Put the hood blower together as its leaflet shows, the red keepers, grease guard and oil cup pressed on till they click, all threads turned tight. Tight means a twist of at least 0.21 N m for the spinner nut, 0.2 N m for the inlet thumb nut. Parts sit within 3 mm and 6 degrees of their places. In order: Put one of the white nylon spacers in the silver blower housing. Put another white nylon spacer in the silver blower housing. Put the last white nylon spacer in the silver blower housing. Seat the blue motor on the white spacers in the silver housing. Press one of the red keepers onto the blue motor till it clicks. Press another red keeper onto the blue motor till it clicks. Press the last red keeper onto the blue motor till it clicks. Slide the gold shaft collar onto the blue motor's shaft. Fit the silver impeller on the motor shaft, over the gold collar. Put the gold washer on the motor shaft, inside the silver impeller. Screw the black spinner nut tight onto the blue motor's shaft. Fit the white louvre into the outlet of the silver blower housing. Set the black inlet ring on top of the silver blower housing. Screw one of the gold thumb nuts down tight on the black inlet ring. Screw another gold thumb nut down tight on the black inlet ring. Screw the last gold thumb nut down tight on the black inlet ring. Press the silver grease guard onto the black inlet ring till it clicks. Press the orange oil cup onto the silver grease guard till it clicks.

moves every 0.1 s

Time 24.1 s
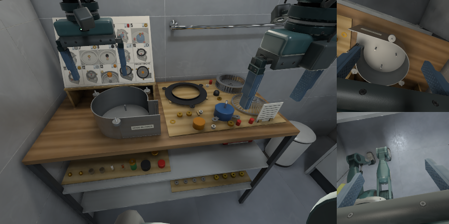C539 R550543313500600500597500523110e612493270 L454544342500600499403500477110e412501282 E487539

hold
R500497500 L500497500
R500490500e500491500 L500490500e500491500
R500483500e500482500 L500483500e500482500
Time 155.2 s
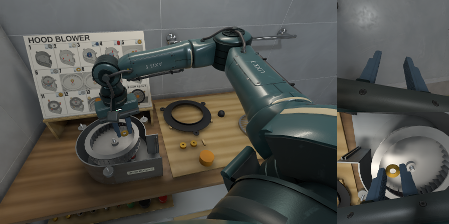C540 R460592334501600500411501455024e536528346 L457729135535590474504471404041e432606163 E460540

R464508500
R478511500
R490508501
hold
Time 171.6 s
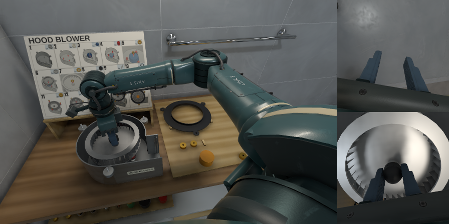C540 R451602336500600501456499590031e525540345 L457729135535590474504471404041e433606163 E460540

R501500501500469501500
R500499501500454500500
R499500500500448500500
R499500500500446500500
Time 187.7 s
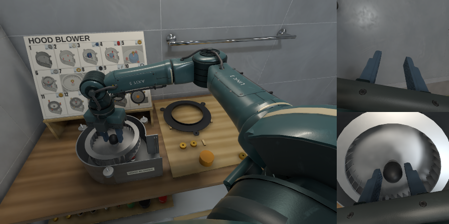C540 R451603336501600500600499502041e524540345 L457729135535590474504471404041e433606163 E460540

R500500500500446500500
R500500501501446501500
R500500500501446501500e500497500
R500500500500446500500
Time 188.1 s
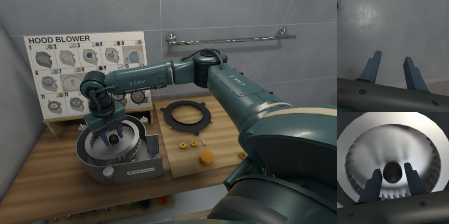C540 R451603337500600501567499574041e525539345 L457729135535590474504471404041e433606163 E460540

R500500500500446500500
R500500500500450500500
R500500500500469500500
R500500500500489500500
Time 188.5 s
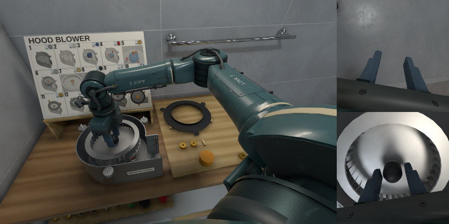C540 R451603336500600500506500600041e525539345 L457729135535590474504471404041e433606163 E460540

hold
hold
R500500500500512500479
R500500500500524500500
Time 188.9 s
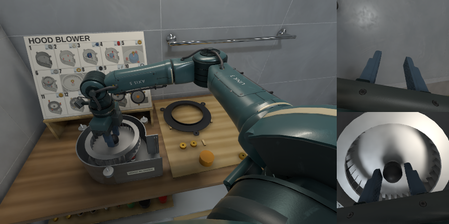C540 R451603336500600500511500599041e525539345 L457729135535590474504471404041e433606163 E460540

R500500500500537500500
R500500500500548500500
R500500500500552499500e499497500
R500500500500553499500
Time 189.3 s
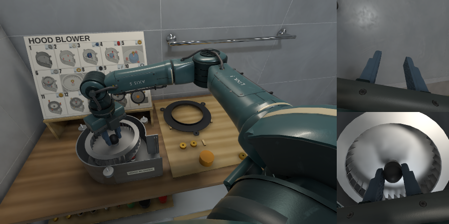C540 R451603336500600501570499572031e525539345 L457729135535590474504471404041e433606163 E460540

R500500500500553500500
R500500500499554499500
R500500500499554499500
R500500500500553499500
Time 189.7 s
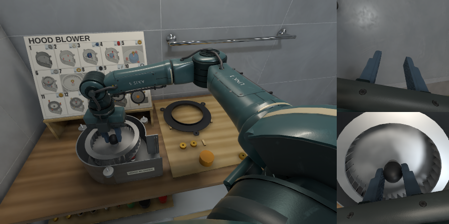C540 R451603336500600500600500500031e524540345 L457729135535590474504471404041e433606163 E460540

R500500500499553499500
R500500500499553499500e500498501
R500500500499553499500
R500500500499553499500
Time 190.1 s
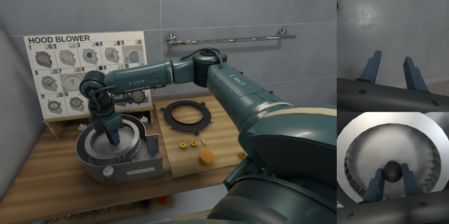C540 R451603336500600500569500428031e524539345 L457729135535590474504471404041e432606163 E460540

R501500500499553499500
R501500500499554499500
R500500500498554499500
R500500500498553500500
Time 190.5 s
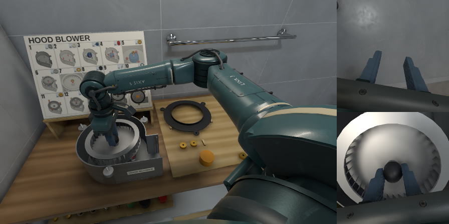C540 R451603337500600501496501400031e525540345 L457729135535590474504471404041e432606163 E460540

R500500500498553500500e501498500
R500500500498553500500
R500500499499553500500
R500500499499553500500
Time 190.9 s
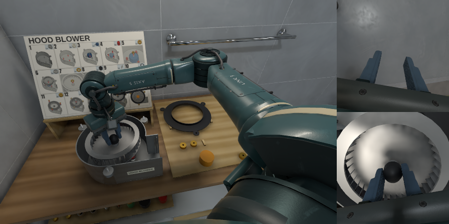C540 R451603337500600501425501433031e525539345 L457729135535590474504471404041e433606163 E460540

R500500500498553500500
R500500500498553501500
R500500500499553501500
R500500500499553500500
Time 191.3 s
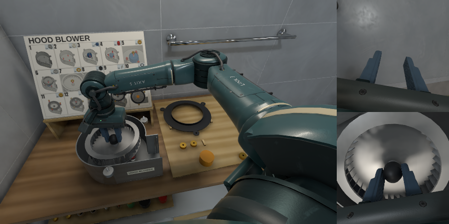C540 R451603337500600500400500507031e525540345 L457729135535590474504471404041e433606163 E460540

R500500500499553500500e501498500
R500500500500553501500
R500500500500553500500
R500500500500550500500
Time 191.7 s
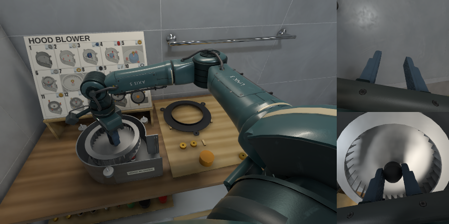C540 R451603336500600500436500576031e525540345 L457729135535590474504471404041e433606163 E460540

R500500500500531500500
hold
R500500500500502500500
hold
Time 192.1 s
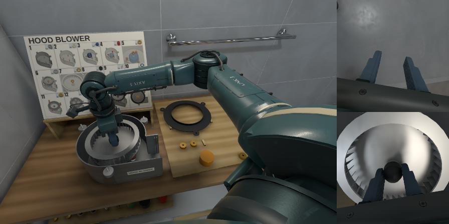C540 R451603336500600501459499591031e525541345 L457729135535590474504471404041e433606163 E460540

hold
R500500500500494500510
R500500500500486501500
R500500500500470501500
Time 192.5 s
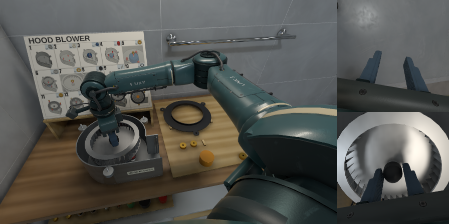C540 R451603336500600501454499589035e525541345 L457729135535590474504471404041e433606163 E460540

R500500500500454500500
R500500500500447500500
R500500500500446500500
R500500500501446501500e500496501
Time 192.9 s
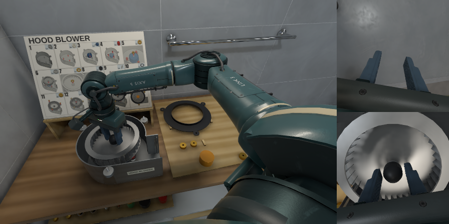C540 R451603336500600500405500530041e525541345 L457729135535590474504471404041e433606163 E460540

R500500500501446501500
R500500500500446500500
R500500500500446500500
R500500500500446501500
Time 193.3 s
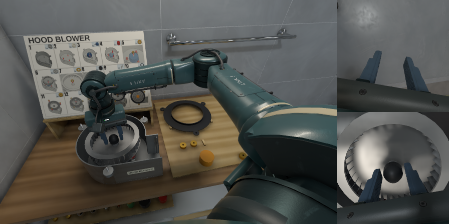C540 R451603336500600499413500451041e525540345 L457729135535590474504471404041e432606163 E460540

R500500500500447501500
R500500500501446500500
R500500500501446500500
R500500500500446500500e499497500
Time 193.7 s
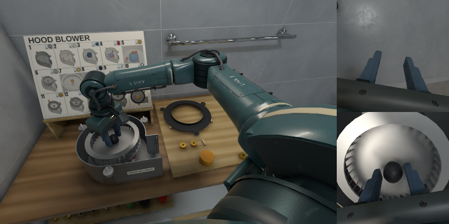C540 R451603336501600500475500403041e525540345 L457729135535590474504471404041e432606163 E460540

R500500500500446501500
R500500500500446501500
R500500500500446500500
R500500500500446500500
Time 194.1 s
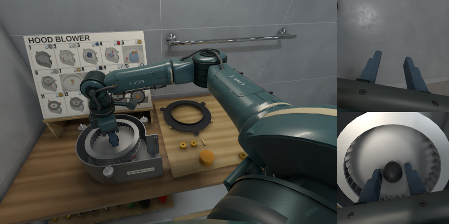C540 R451603336501600500545499411041e524540345 L457729135535590474504471404041e432606163 E460540

R500500500500446501500
R500500500500446501500
R500500500501446500500e499496500
R500500500501446500500
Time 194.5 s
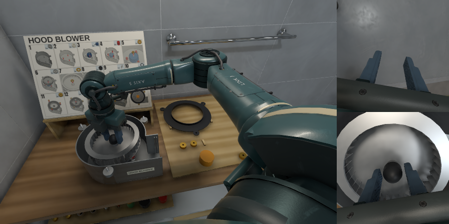C540 R451603336501600500598499482041e524539345 L457729135535590474504471404041e432606163 E460540

R500500500500446500500
R500500500500446500500
R500500500500446501500
R500500500500446501500
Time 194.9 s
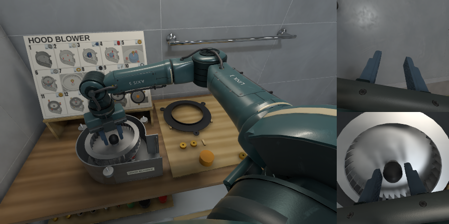C540 R451603336501600501586499551041e525539345 L457729135535590474504471404041e432606163 E460540

R500500500500446500500
R500500500501446500500e499497500
R499500500501450500500
R500500500500469500500
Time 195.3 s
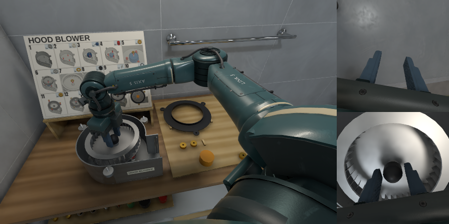C540 R451603336500600501514499599041e525539345 L457729135535590474504471404041e432606163 E460540

R500500500
hold
R500500500500500500500
hold
hold
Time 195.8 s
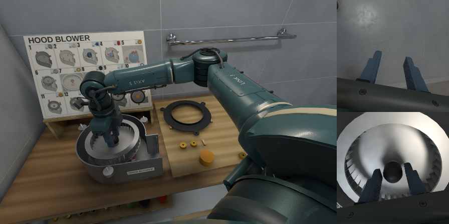C540 R451603336500600500505500600041e525539345 L457729135535590474504471404041e432606163 E460540

R500500500500511500479
R500500500500524500500
R500500500500538500500
R500500500500548500500
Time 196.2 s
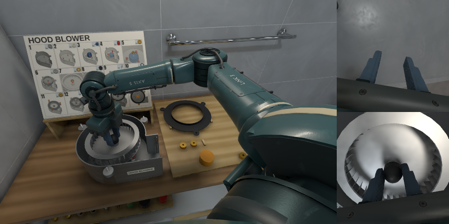C540 R451603336500600501529499596031e525539345 L457729135535590474504471404041e432606163 E460540

R500500500500551500500
R500500500500552500500e499498500
R500500500499553499500
R500500500499554499500
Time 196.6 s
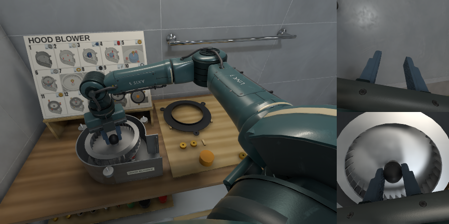C540 R451603336500600501588499548030e524539345 L457729135535590474504471404041e432606163 E460540

R500500500499553500500
R500500500500553500500
R500500500499553499500
R500500500499553499500
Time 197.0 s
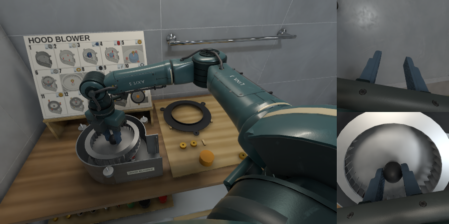C540 R451603336500600501595500470030e524540345 L457729135535590474504471404041e432606163 E460540

R500500500499553499500e500498500
R500500500499553499500
R500500500499553499500
R500500500499553500500
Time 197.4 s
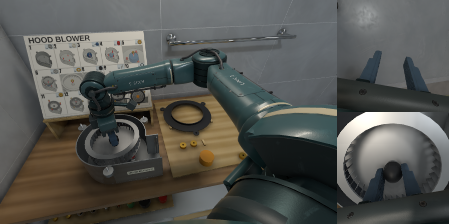C540 R451603336500600501545500411030e524540345 L457729135535590474504471404041e432606163 E460540

R500500500499553500500
R500500500498553500500
R500500500498553500500
R500500500498553500500e501498500
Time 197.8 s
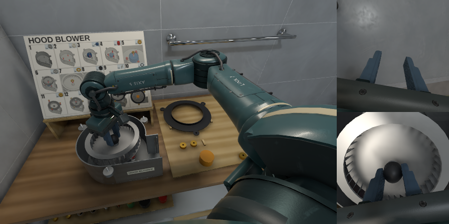C540 R451603337500600501467501405030e525540345 L457729135535590474504471404041e432606163 E460540

R500500500498553500500
R500500500499553500500
R500500500499553500500
R500500500499551501500
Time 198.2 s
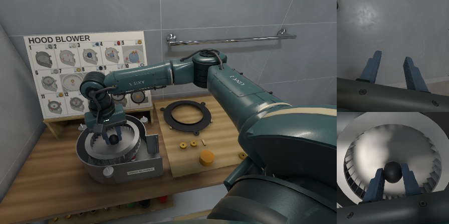C540 R451603336500600500406501466030e525540345 L457729135535590474504471404041e433606163 E460540

R500500500499539501500
R500500500500486500500
hold
hold
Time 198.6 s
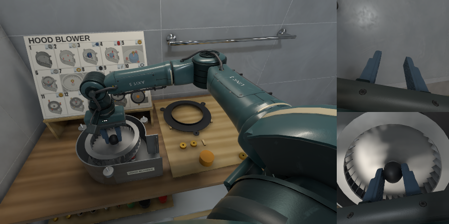C540 R451603336501600500404501473030e525540345 L457729135535590474504471404041e433606163 E460540

hold
R500500500500499500500
R500500500500501500500
R500500500500505500500
R500500500500510500500
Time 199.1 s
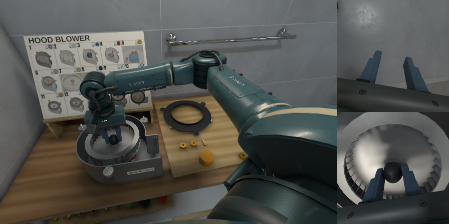C540 R451603336501600500403501477030e524540345 L457729135535590474504471404041e433606163 E460540

R500500500500513500500
R500500500500513500500
R500500500500513500500
R500500500500512500500
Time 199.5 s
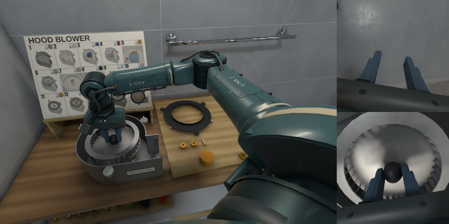C540 R451603336500600500400500493030e525541345 L457729135535590474504471404041e433606163 E460540

hold
R500500500500503500500
hold
hold
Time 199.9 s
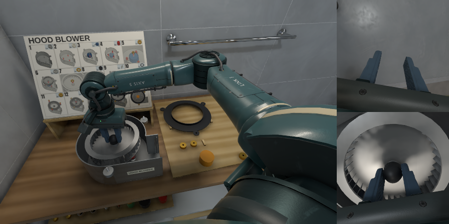C540 R451603336500600500400500498030e525541345 L457729135535590474504471404041e433606163 E460540

R500500500500501500510
hold
hold
hold
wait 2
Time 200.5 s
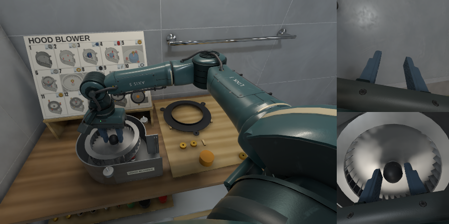C540 R451603336500600500400500499040e525541345 L457729135535590474504471404041e433606163 E460540

R501485500
R504472500500499500500
R515470501500495500500
R528476501500491500497
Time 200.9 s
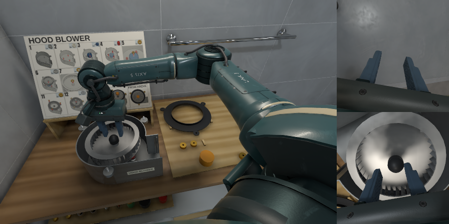C540 R454594337500600500400500496040e528537346 L457729135535590474504471404041e433606163 E460540

R541484502500487500500
R549490502500484500500e548493500
R554495502500482500500
R555497502500482499496
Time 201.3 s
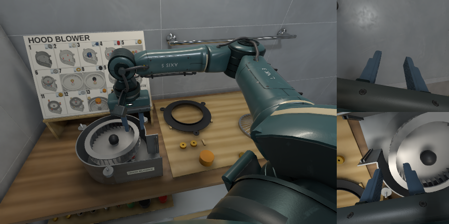C540 R474589337499600500404500473037e549534346 L457729135535590474504471404041e432606163 E460540

R555498503500482499500
R555499503500482500497
R554499502500482500500
R555499502500482499500
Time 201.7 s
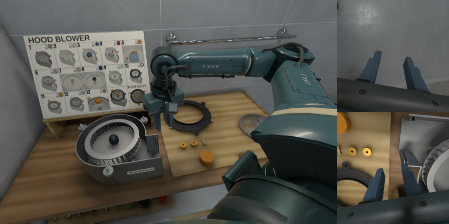C540 R498588338499600500414500449030e573535339 L457729135535590474504471404041e432606163 E460540

R555500502500482499500
R555500502500482499496
R555500503500482499500
R555500503500482499500
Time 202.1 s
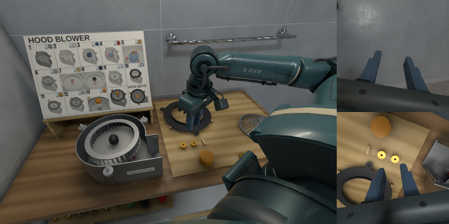C540 R522588339500600500431500427026e595537323 L457729135535590474504471404041e432606163 E460540

R555500502500482499500
R555500501500482499495e532507449
R555500502500482500500
R554500502500482500500
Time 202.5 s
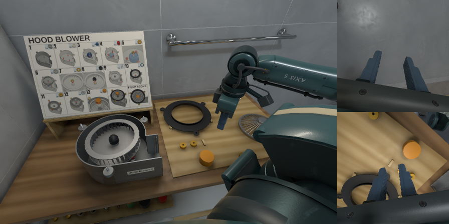C540 R546588340499600500453500412021e610540301 L457729135535590474503471404041e432606163 E460540

R555499502500482499500
R554499502500482499500e512506458
R554500502500482499500e508506462
R555500502500482499500e505504467
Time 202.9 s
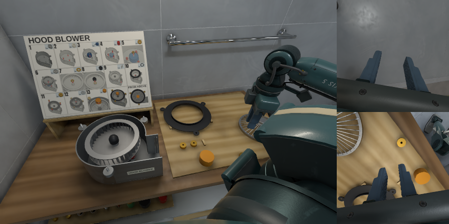C540 R566588341499600500475500403021e616542282 L457729135535590474503471404041e433606163 E460540

R555500502500482499500e503502472
R555500502500482500500e502501475
R554499502500482500500e501500480
R553499502501482499500e501499484
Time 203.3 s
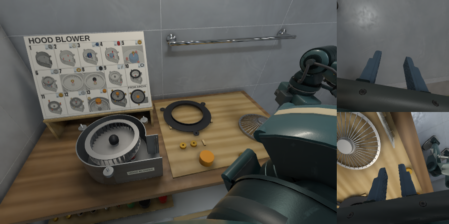C540 R593588342499600500505500400021e617543271 L457729135535590474504471404041e433606163 E460540

R546499502501484499500e500498490
R536500501500488499500e500499496
R520500501500493499500
hold
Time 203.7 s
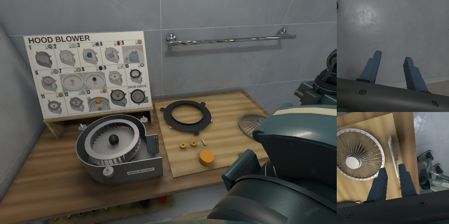C540 R609588342500600500522500402021e617543268 L457729135535590474504471404041e432606163 E460540

hold
R500500500
R500502500
R499511499
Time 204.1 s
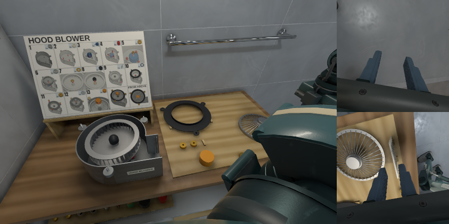C540 R609588342500600500523500403021e617542268 L457729135535590474504471404041e432606163 E460540

R497521499
R497527499
R498528499e499508499
R499525500e499509501
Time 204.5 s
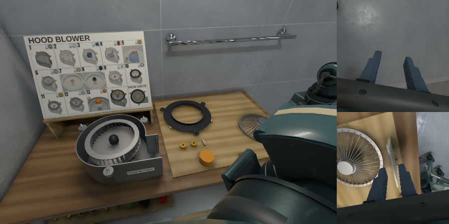C540 R608599342500600500523500403021e617545267 L457729135535590474504471404041e433606163 E460540

R500520500
R500511500500500500500
hold
hold
R500500500500500500479
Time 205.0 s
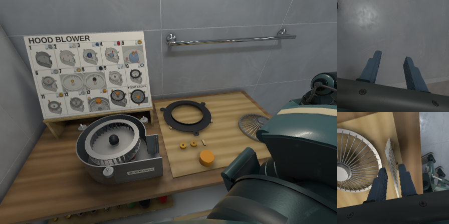C540 R608604342500600500523500403021e616546267 L457729135535590474504471404041e433606163 E460540

hold
hold
hold
hold
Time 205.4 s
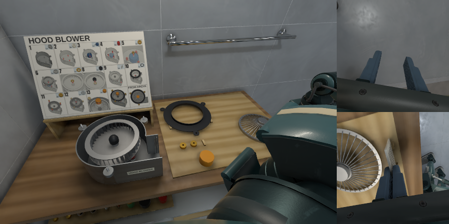C540 R608604342500600500523500403002e616546267 L457729135535590474504471404041e433606163 E460540

hold
hold
hold
R498487500500499500500
R493474499500498500500
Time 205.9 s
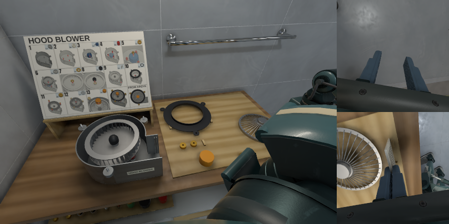C540 R608601342500600500524500403002e616545267 L457729135535590474504471404041e433606163 E460540

R480471498500493500500e501495500
R467474496500488500500e500498503
R458479495500485500500e500499508
R454484495500483500500
